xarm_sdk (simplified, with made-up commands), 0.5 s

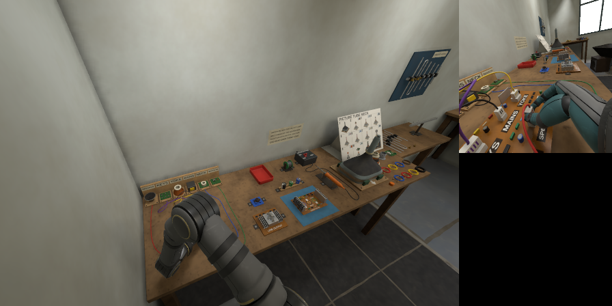R 498 87 807, 82 -7 -56, -8 -100 2, 3, tips 12 29 105, 13 51 106, 6 38 53. Base. Camera 20 126 1544, 74 -31 -59, -39 -92 0
arm.set_servo_cartesian([498.0, 87.2, 807.4, 178.5, -55.8, -3.1])
arm.set_gripper_position(32)
arm.move_thumb(12.4, 28.7, 104.7)
arm.move_index(12.9, 50.9, 106.0)
arm.move_middle(5.8, 37.6, 52.9)
base.move(0.0, 0.0, 0.0)

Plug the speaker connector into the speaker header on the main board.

arm.set_servo_cartesian([497.5, 87.0, 805.4, 177.8, -43.5, -2.6])
arm.set_gripper_position(0)
arm.move_thumb(13.7, 42.1, 100.8)
arm.move_index(14.9, 38.1, 101.8)
arm.move_middle(5.7, 37.6, 52.8)
base.move(0.1, 0.0, 0.0)
